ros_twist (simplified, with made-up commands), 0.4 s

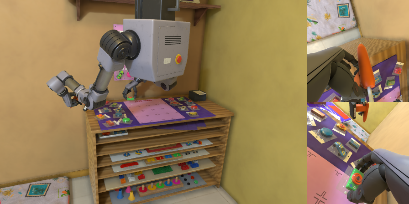R 530 -352 811, 1 0 -100, 46 89 1, 55, tips 15 12 124, 24 82 126, 5 82 125, -12 43 56, -28 40 51. L 581 70 874, -8 -97 -25, -28 -22 94, 28, tips 15 -16 125, 23 -75 126, 5 -45 63, -12 -43 56, -28 -40 51. Base. Camera -667 841 1357, 59 -74 -32, -77 -64 4

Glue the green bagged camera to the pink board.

right_twist: {linear: {x: -0.024, y: -0.023, z: -0.088}, angular: {x: 0.00, y: 0.01, z: -0.06}}
right_gripper: {position: 0.040}
right_thumb: {thumb_x: 0.000, thumb_y: 0.000, thumb_z: 0.000}
right_index: {index_x: 0.000, index_y: 0.000, index_z: 0.000}
right_middle: {middle_x: 0.000, middle_y: 0.000, middle_z: 0.000}
right_ring: {ring_x: 0.000, ring_y: 0.000, ring_z: 0.000}
right_little: {little_x: 0.000, little_y: 0.000, little_z: 0.000}
left_twist: {linear: {x: 0.000, y: 0.000, z: 0.000}, angular: {x: 0.00, y: 0.00, z: 0.00}}
left_gripper: {position: 0.013}
left_thumb: {thumb_x: 0.000, thumb_y: 0.000, thumb_z: 0.000}
left_index: {index_x: 0.000, index_y: 0.000, index_z: 0.000}
left_middle: {middle_x: 0.000, middle_y: 0.000, middle_z: 0.000}
left_ring: {ring_x: 0.000, ring_y: 0.000, ring_z: 0.000}
left_little: {little_x: 0.000, little_y: 0.000, little_z: 0.000}
cmd_vel: {linear: {x: 0.000, y: 0.000}, angular: {z: 0.000}}
